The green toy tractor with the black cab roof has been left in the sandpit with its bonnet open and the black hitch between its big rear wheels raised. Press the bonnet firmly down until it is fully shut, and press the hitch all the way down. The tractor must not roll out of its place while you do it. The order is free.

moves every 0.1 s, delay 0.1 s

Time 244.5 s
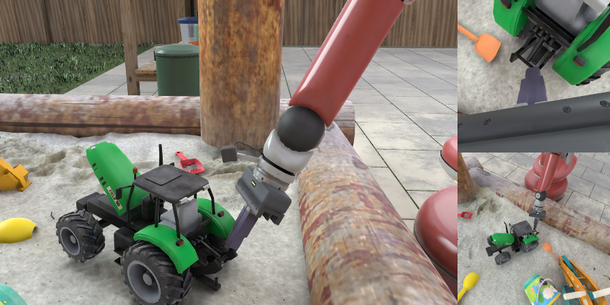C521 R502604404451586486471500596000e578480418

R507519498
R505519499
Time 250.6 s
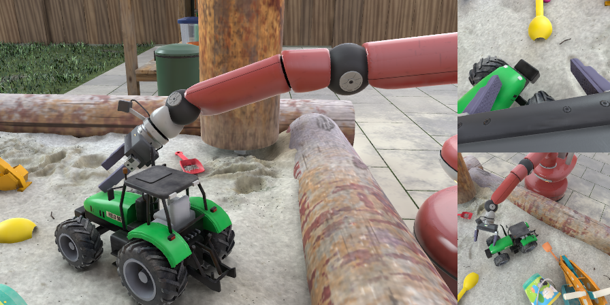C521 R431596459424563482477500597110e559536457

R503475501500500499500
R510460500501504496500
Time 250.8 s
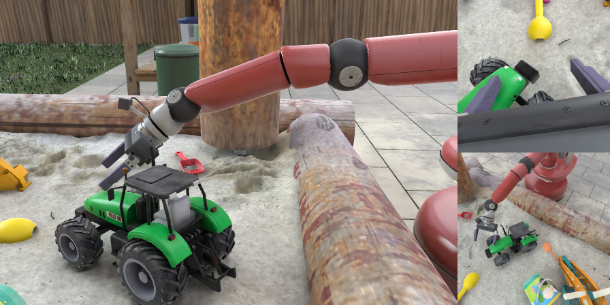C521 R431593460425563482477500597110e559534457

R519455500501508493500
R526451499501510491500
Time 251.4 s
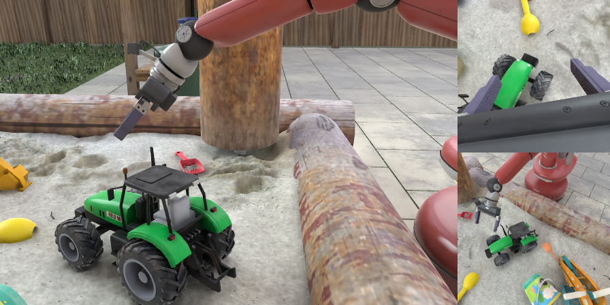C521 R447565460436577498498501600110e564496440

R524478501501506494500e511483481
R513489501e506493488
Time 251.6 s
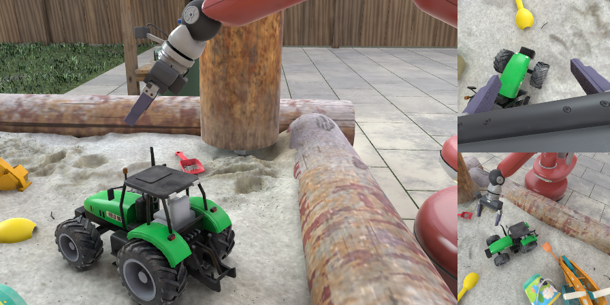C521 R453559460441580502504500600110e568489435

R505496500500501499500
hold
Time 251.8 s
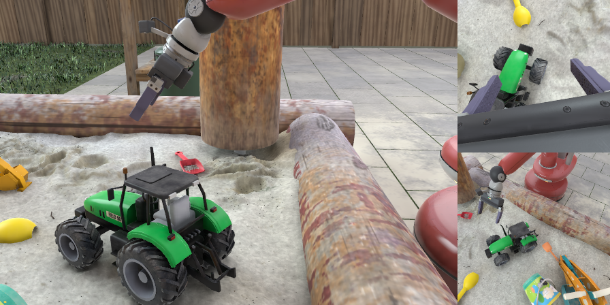C521 R455558460442581503506500600110e570486432

hold
hold
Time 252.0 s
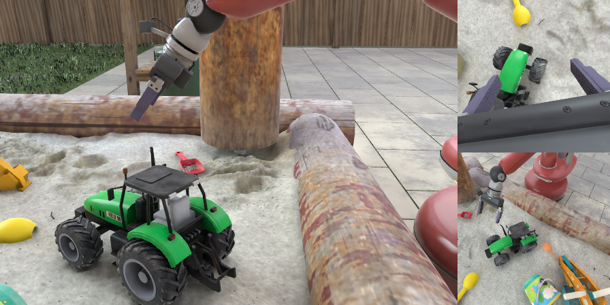C521 R456558460442581504506500600110e570486432

hold
hold
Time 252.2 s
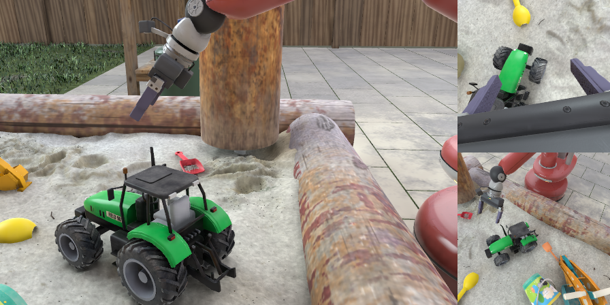C521 R456558460442581504506500600110e570486432

hold
hold
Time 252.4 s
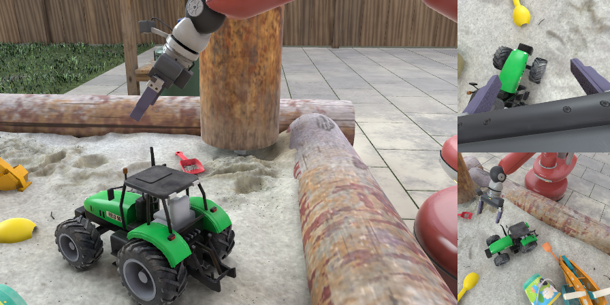C521 R456558460442581504506500600110e570486432

hold
hold
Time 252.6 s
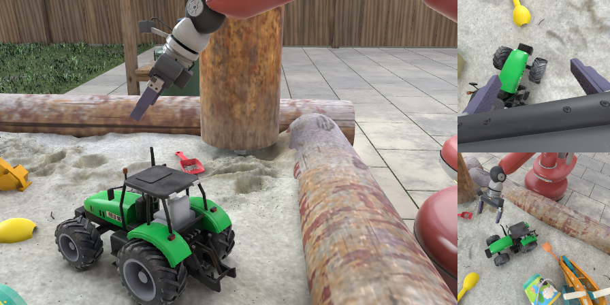C521 R456558460442581504506500600110e570486432

done
